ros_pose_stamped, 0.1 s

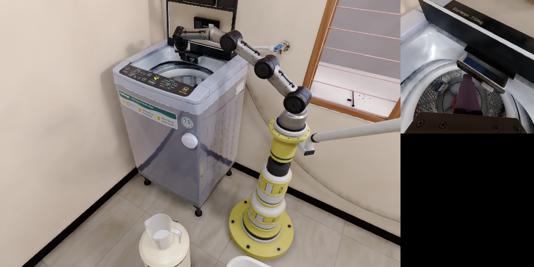R 378 -602 972, -16 -60 -79, -97 26 0, 0. Camera 552 759 1574, -14 -75 -65, -98 19 -1
pose: {position: {x: 0.3778, y: -0.6021, z: 0.9718}, orientation: {x: 0.577, y: -0.749, z: 0.199, w: 0.258}}
gripper: {position: 0.0000}

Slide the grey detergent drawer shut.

pose: {position: {x: 0.3642, y: -0.6159, z: 0.9718}, orientation: {x: 0.576, y: -0.749, z: 0.200, w: 0.259}}
